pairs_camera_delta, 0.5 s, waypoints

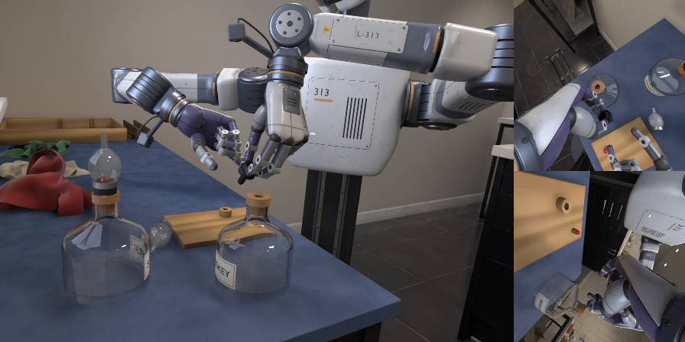R -52 -8 703, 43 66 -62, 76 10 64, 36, tips 15 12 125, 15 82 125, 6 44 67, -10 41 59, -22 40 54. L -7 -13 639, -45 73 52, -33 -68 66, 15, tips 15 -32 124, 24 -62 125, 6 -61 125, -10 -41 56, -22 -41 51. Base. Camera 1126, 7 -97 -25

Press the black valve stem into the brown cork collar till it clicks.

R: position x=-35 y=-18 z=+19 rotation rx=+11.2 ry=-0.2 rz=+6.2 grip=+8 thumb thumb_x=+0 thumb_y=-6 thumb_z=+0 index index_x=+0 index_y=+5 index_z=+0 middle middle_x=+0 middle_y=+0 middle_z=+7 ring ring_x=+0 ring_y=-1 ring_z=+7 little little_x=+1 little_y=-1 little_z=+5 | L: position x=+12 y=-9 z=-68 rotation rx=-21.6 ry=+12.0 rz=-18.0 grip=-14 thumb thumb_x=+2 thumb_y=-15 thumb_z=-5 index index_x=-1 index_y=+8 index_z=-2 middle middle_x=+0 middle_y=+6 middle_z=-3 ring ring_x=-1 ring_y=-1 ring_z=-1 little little_x=+0 little_y=+0 little_z=+0 | base forward=+0 left=+0 turn_left=+0.0
